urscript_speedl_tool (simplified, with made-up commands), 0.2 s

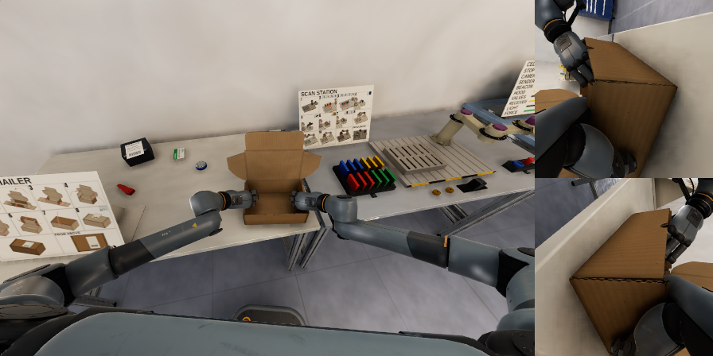R 144 633 419, 5 72 70, -100 1 6, 14, tips 16 34 123, 25 64 124, 6 64 124, -14 62 121. L -93 628 418, 0 74 67, -100 1 -2, 14, tips 18 -41 123, 26 -71 123, 6 -72 123, -15 -70 121. Base. Head 4 50. Camera 666, 0 76 65, 100 0 0

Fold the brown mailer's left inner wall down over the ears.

right: speedl(in_tool([0.000, 0.000, 0.000, 0.00, 0.00, 0.00]), a=5)
right: rq_move(255)
right: set_thumb([0.000, 0.022, -0.010])
right: set_index([0.000, -0.015, -0.005])
right: set_middle([0.000, -0.010, -0.003])
right: set_ring([0.000, 0.000, 0.000])
left: speedl(in_tool([-0.002, 0.003, -0.002, 0.00, 0.00, 0.00]), a=5)
left: rq_move(255)
left: set_thumb([0.005, -0.035, -0.020])
left: set_index([-0.005, 0.021, -0.004])
left: set_middle([0.000, 0.008, -0.005])
left: set_ring([0.000, 0.000, 0.000])
set_base([0.000, 0.000, 0.00])
set_head([0.00, 0.00])
